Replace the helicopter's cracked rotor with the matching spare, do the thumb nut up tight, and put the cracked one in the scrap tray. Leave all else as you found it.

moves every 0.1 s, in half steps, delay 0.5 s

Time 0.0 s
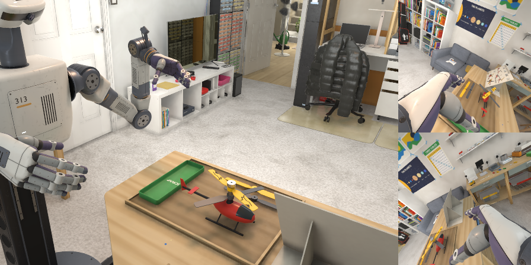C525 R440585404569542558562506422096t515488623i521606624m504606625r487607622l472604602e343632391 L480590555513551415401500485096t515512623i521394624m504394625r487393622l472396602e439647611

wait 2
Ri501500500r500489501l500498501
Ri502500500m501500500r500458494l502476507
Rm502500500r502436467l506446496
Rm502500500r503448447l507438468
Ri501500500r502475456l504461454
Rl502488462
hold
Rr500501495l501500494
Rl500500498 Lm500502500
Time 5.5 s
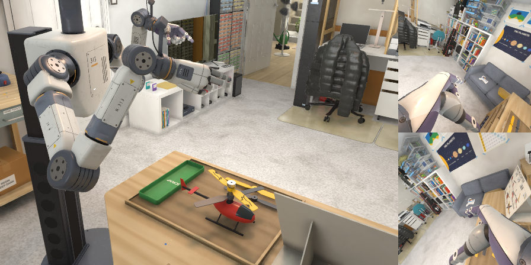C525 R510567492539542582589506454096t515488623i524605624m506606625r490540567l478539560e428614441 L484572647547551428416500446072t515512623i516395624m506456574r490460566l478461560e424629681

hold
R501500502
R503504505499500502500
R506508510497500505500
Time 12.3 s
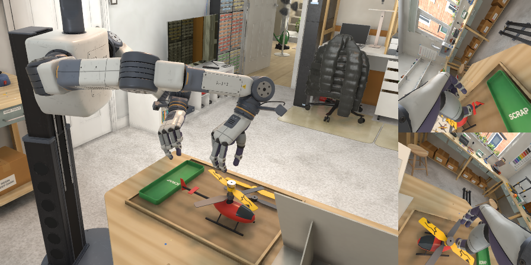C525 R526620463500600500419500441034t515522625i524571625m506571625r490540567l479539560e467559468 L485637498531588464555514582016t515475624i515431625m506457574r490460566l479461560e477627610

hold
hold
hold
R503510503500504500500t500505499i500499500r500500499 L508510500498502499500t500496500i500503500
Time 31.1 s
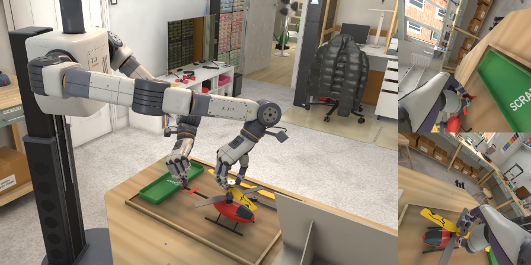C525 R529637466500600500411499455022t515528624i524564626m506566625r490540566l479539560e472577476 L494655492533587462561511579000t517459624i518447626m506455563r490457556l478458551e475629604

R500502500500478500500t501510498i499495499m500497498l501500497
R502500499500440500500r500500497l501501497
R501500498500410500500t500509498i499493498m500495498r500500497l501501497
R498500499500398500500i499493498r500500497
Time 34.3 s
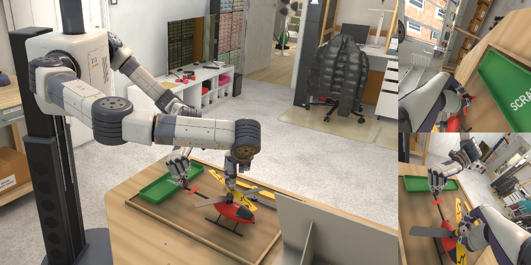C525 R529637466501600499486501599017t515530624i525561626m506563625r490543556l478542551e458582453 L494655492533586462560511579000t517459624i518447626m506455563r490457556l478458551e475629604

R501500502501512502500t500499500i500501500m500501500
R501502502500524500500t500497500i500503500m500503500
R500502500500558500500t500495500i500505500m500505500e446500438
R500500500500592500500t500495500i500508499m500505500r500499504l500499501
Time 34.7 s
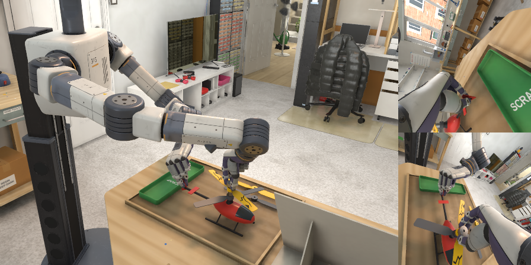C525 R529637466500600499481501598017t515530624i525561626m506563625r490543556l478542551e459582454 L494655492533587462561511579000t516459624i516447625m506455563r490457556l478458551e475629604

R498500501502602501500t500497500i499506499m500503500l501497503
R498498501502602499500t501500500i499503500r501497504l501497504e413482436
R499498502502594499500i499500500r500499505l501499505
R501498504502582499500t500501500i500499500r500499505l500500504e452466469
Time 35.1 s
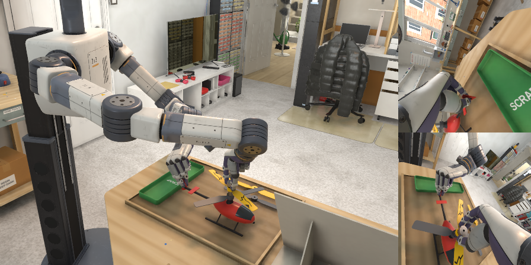C525 R529637466500600499495501600022t515527625i525564626m506565625r490543556l478542551e452583447 L494655492533587462561511579000t516459624i516447625m506455563r490457556l478458551e475629604

R499502504502574499500i500499500l500500503
R500500500500572500500r500500502
R502500501500570500500r500500502l501500502
R502500501500570500500r500500501e500474500
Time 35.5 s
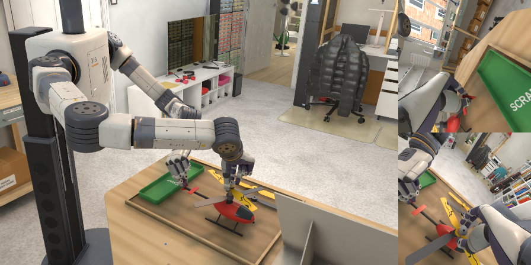C525 R529637466500600499569501572030t515524625i524570626m506569625r490540561l479539555e435579434 L494655492533587462561511579000t516459624i516447625m506455563r490457556l478458551e474628604

R500500500500570500500
R502500501500576500500
R502502501500586500500e532494519
R502500501500592500500
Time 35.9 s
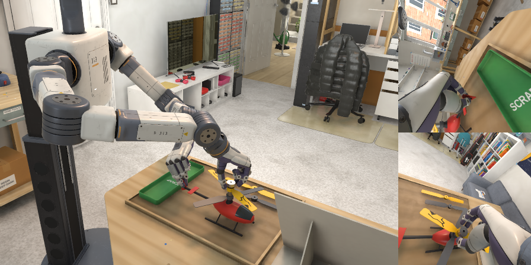C525 R529637466499600499596501526029t515525625i524569625m506569625r490540565l478539559e430573431 L494655492533587462561511579000t516459624i516447625m506455563r490457556l478458551e475629604

R502498501498604499500
R502498499498614499500e578498558
R502500501500616500500
R502500501499618502500
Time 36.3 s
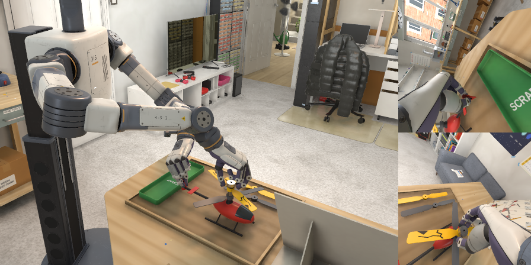C525 R529637466499600500595501470029t515525625i524569625m506569625r490540566l479539560e435571433 L494655492533587462561511579000t516459624i516447625m506455563r490457556l478458551e474629604

R499502502499616502500e576518580
R499500502499618502500
R498502501499616502500e563510585
R498504501501616502500e556498587
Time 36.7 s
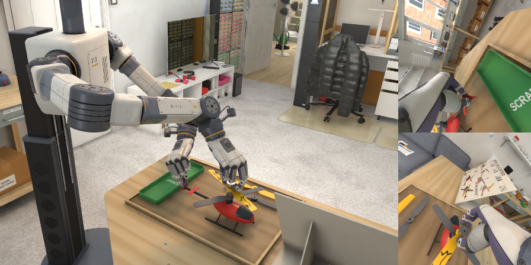C525 R529637466501600500544500410029t515525625i524569625m506569625r490540566l479539560e449571444 L494655492533587462561511579000t516459624i516447625m506455563r490457556l478458551e475629604

R502498501500608500500
R499498502500596500500e539516579
R498500499499564502500
R501498498500524500500
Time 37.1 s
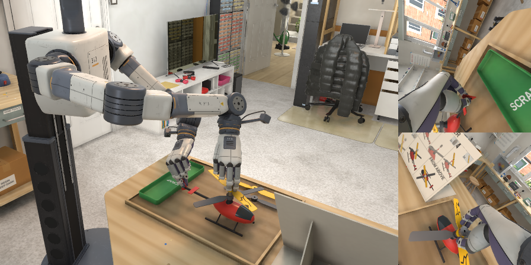C525 R529637466500600500460500409029t515525625i524569625m506569625r490540566l479539560e464575460 L494655492533587462561511579000t516459624i516447625m506455563r490457556l478458551e475629604

hold
hold
Lt502489496
hold
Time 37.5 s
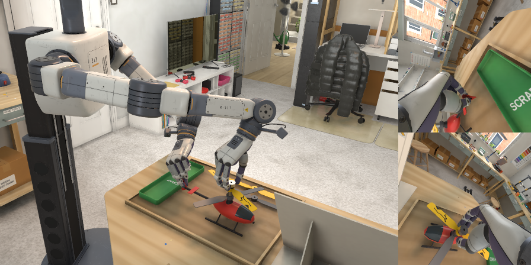C525 R529637466499600500411499455029t515525625i524569625m506569625r490540566l479539560e472576477 L494655492533587462561511579000t517459624i516447625m506455563r490457556l478458551e474628604

Rt500506500i500495500m500495500
R500500500498498499500
Ri500494500m500495500
R499500498500496500500t500505500i500494500m500495500
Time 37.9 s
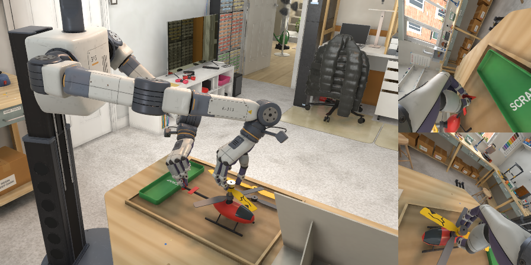C525 R529637466500600500410500456029t515525625i524569625m506569625r490540566l479539560e472577477 L494655492533587462561511579000t516459624i516447625m506455563r490457556l478458551e474628604

Rt500502499i500498499m500499499
R501500498500496500500t501508498i499497499m500497499r500500498l500500498
Rt501513496i499496498m500496498r500500497
R499500498500498500500t501514496i499494498m500495498l501500497
R499500498500482500500i499493498m500494498r500500497e494486482
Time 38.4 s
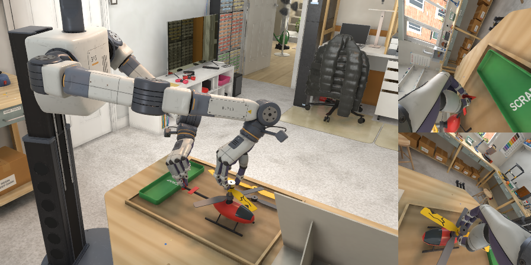C525 R529637466500600499411500454020t515529625i524564626m506564626r490540566l479539560e472576476 L494655492533587462561511579000t516459624i516447625m506455563r490457556l478458551e474628604

R501500498500446500500r500500497l501501497
R499498498500414500500m500494498
R499498498502398501500r500500497l500500498e462456430
R499500498502394501500l500500498
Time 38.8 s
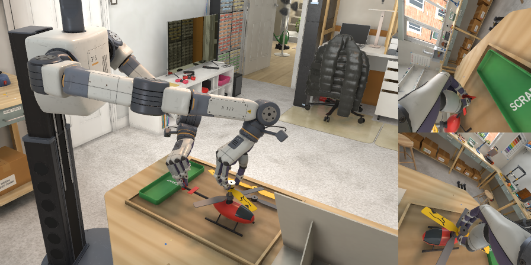C525 R529637466500600500412500453018t515531624i524564625m506564625r490540564l479539558e471576475 L494655492533587462561511579000t516459624i516447625m506455563r490457556l478458551e474628604

R500500500500394500500t502513496r500501497l500500498
R502500501500394500500e447470434
R502500501500394500500r500501498l500501498
R500500500500394500500
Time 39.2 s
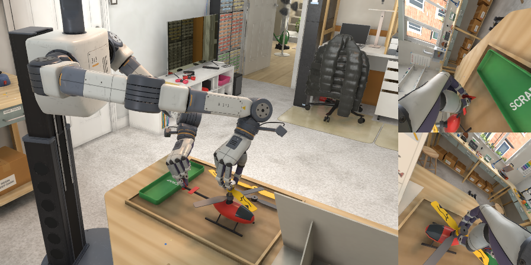C525 R529637466500600500451500413017t514531624i524563625m506563625r490540561l479540555e465569464 L494655492533587462561511579000t516459624i516447625m506455563r490457556l478458551e475629604

R500500500502394501500e427490433
R500500500502392499500r500501499l500501499
R502500501502396499500e433502449
R502500501501400498500
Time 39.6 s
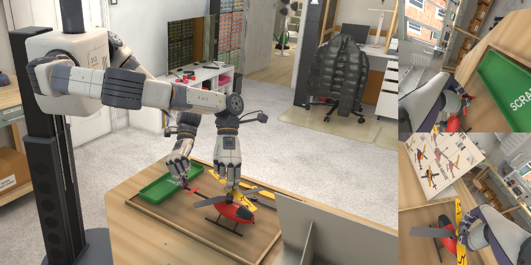C525 R529637466499600499529500404017t515530624i524563625m506563625r490541558l479540552e454563449 L494655492533587462561511579000t516459624i516447625m506455563r490457556l478458551e475629604

R502500499500414500500r499501499e462494478
R502500499502430501500
R502500501502436501500
R501500498500438500500
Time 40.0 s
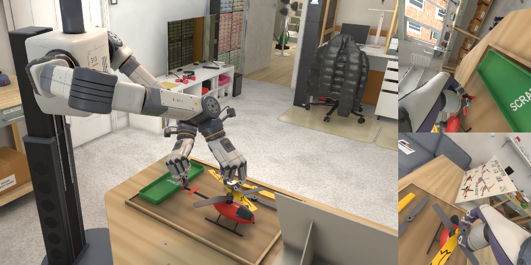C525 R529637466499600500589501454017t515531624i524563625m506563625r490542557l478542551e439562437 L494655492533587462561511579000t516459624i516447625m506455563r490457556l478458551e475629604

R502500499501438498500e494534492
R502500501501438498500e498556493
R501500498500436500500e507566498
R501500498500426500500e518574511
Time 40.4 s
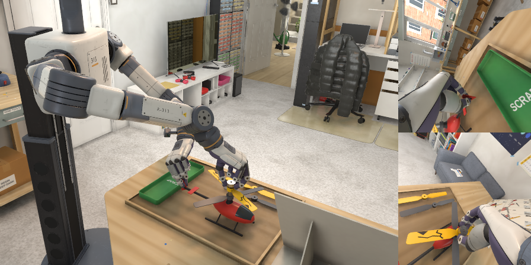C525 R529637466499600500600501503017t515531624i524563625m506563625r490542556l478542551e433562433 L494655492533587462561511579000t516459624i516447625m506455563r490457556l478458551e475629604

R502500501500416500500
R500500500500408500500
R499500502500398500500
R501500502499396502500
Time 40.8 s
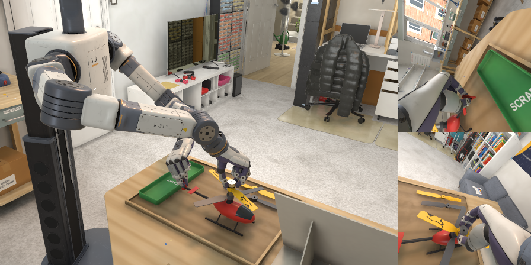C525 R529637466500600499585501553017t516531624i524563625m506563625r490542556l478542551e432572432 L494655492533587462561511579000t516459624i516447625m506455563r490457556l478458551e475629604

R501500502499398502500t499513496r500501500
R499500502499418502500
R499498502498456501500
hold
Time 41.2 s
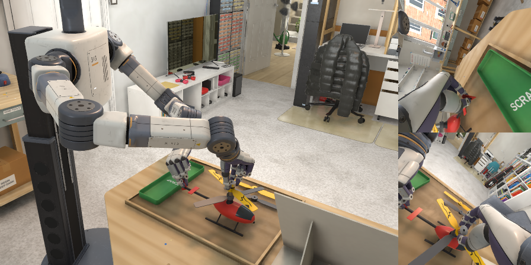C525 R529637466501600500533500594017t516531624i524563625m506563625r490542556l478542551e444582440 L494655492533587462561511579000t516459624i516447625m506455563r490457556l478458551e474629604

hold
R498500499
hold
hold
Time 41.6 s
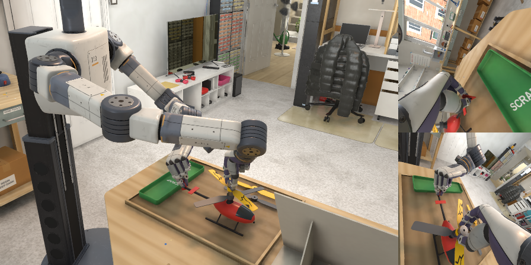C525 R529637466500600501479499598017t515531624i524563625m506563625r490543556l478542551e460582456 L494655492533587462561511579000t516459624i516447625m506455563r490457556l478458551e474629604

R500498500500502500500t501507498i500497499m500497499 Lt501489496i502513495
R500500500500504500500t500501500i500499500m500499500e498490493
R500500500500510500500t500498500i500502500m500502500e493490486
R500498500500522500500t500496500i500504500m500504500e478500472
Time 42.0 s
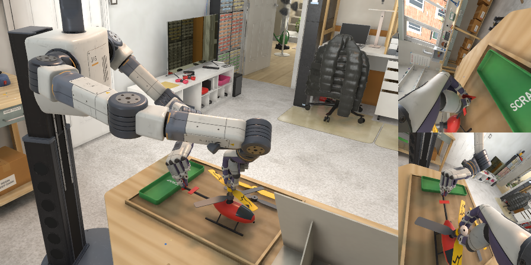C525 R529637466500600500477500597017t514531624i524563625m506563625r490543556l478542551e460582456 L494655492533587462561511579000t516459624i516447625m506455563r490457556l478458551e474629604

R500500500500554500500t500496500i500505500m500505500
R498502499500588500500
R497500497500604500500r500499502l500499501e401492412
R498498499501604498500t501499500r500500504l501497503
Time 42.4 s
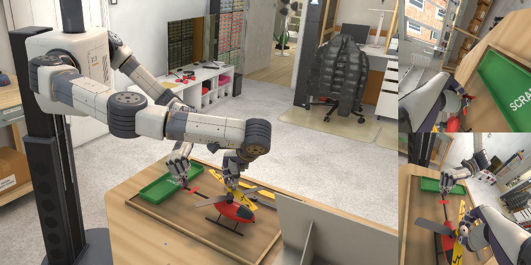C525 R529637466500600500479500598019t514530624i524564625m506564625r490543556l478542551e459581455 L494655492533587462561511579000t516459624i516447625m506455563r490457556l478458551e475629604

R501498502501596498500r500499504l501498505e428466450
R501498504501586498500r500498506e454442469 Le498496499
R499498502501576498500r500498505l500500502e471430484
R498500499501570498500r500499504l500500502
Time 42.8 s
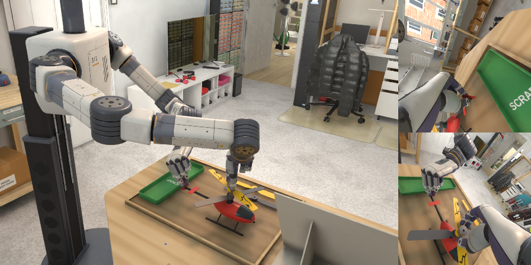C525 R529637466499600499537501593028t514526624i524569625m506569626r490543556l478542551e444581439 L494655492533587462561511579000t516459624i516447625m506455563r490457556l478458551e474629604

R500500500500566500500e494456500
R500500500500564500500r500500502e508452510
R502500501500564500500l501500502
R502500501500566500500
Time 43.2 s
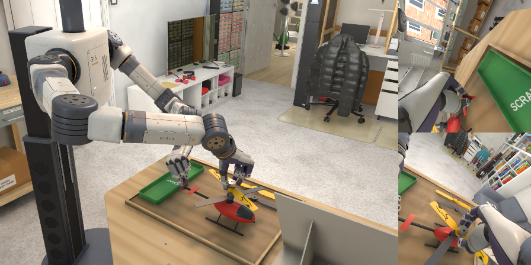C525 R529637466499600499582501557029t515525624i524569625m506569626r490541562l479539556e433570432 L494655492533587462561511579000t516459624i516447625m506455563r490457556l478458551e474629604

R502500501500568500500
R502498501501580498500l500500501
R502498501500596500500l500500501e552492536
R502500501500604500500
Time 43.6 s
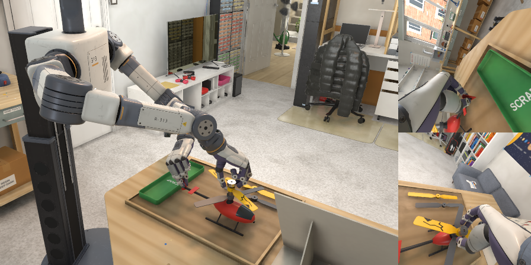C525 R529637466499600499600501506029t515525624i524569625m506569626r490540565l478539557e433561433 L494655492533587462561511579000t516459624i516447625m506455563r490457556l478458551e474629604

R501500502498606499500e571494560
R499502502499608502500
R499500502499608502500
R499502502499608502500e566520573
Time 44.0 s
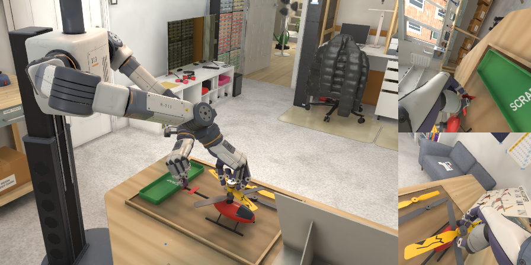C525 R529637466500600500590500456029t515525624i524569625m506569626r490540566l479539559e441560438 L494655492533587462561511579000t516459624i516447625m506455563r490457556l478458551e474629604

R499502502499608502500
R499500502500608500500
R499502502500606500500e546542568
R499502502502602501500
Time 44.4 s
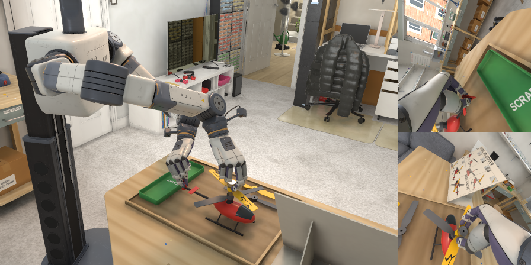C525 R529637466500600500532500405029t515525624i524569625m506569626r490540566l479539559e455561451 L494655492533587462561511579000t516459624i516447625m506455563r490457556l478458551e474629604

R499500502502600501500
R498502499500576500500
R500502500500536500500
R501500498500508500500
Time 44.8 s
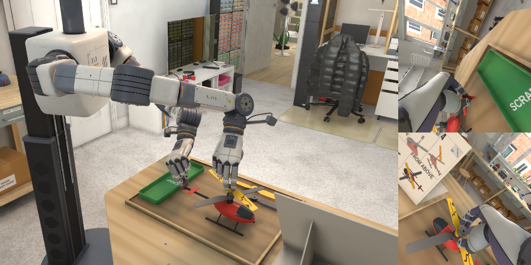C525 R529637466500600499446500416029t515525624i524569625m506569626r490540566l479539559e467568466 L494655492533587462561511579000t516459624i516447625m506455563r490457556l478458551e475629604

hold
hold
hold
hold
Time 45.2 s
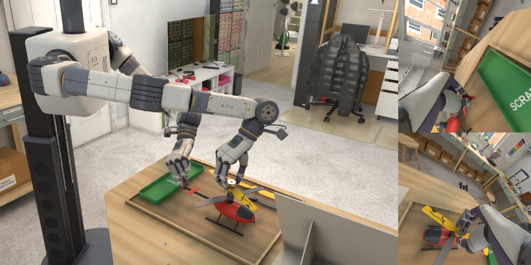C525 R529637467500600500411500455029t515525624i524569625m506569626r490540566l479539559e472575477 L494655492533587462561511579000t516459624i516447625m506455563r490457556l478458551e474629604

R501498498
hold
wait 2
Rt500505500i500495500m500494500
R500500500500498500500
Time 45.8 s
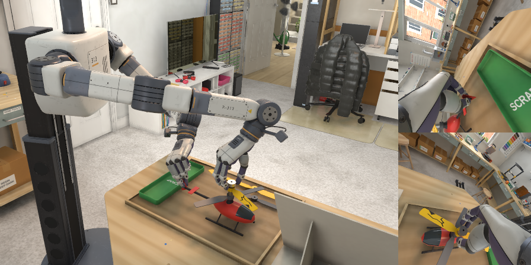C525 R529637467500600500410500456029t515525624i524569625m506569626r490540566l479539559e472575477 L494655492533587462561511579000t516459624i516447625m506455563r490457556l478458551e474629604

R500500500500496500500i499494500m500494500
R500500500500496500500t500499500i499494500m500494500
R501500498500496500500i500494500m500499500
Rt500505499i500498499m500498499
R500502500500498500500t501512497i499498498m500497497r500500497l500500498
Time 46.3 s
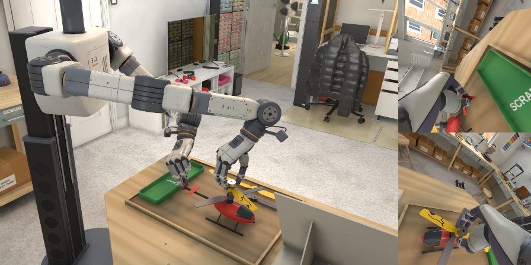C525 R529637466500600500410500455022t515528624i524565626m506565626r490540566l479539559e472575477 L494655492533587462561511579000t516459624i516447625m506455563r490457556l478458551e474629604

R500502500500490500500t502516496i499497498m500494497l501500497
R500500500500458500500t502513496i499495498r500500497e488472468 Le501500498
R501498498500422500500t501512497r500500497l501501497
R499498498500402500500i499494498r500500497
